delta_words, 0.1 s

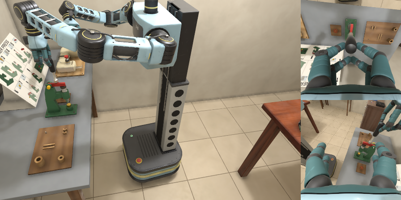R -377 472 982, 33 46 -83, -89 -15 -44, 112, tips 19 -66 131, 19 66 131, -19 66 131, -19 -66 131. L -452 482 780, 0 100 0, 27 0 -96, 20, tips 19 18 130, 19 -18 131, -19 -5 126, -19 5 126. Base. Camera 1574, 3 66 75, 100 -4 0

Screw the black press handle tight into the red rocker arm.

R right 0 L away 10 cw 29 close 14t500476489i500536479m500521487r500479487 B500500500
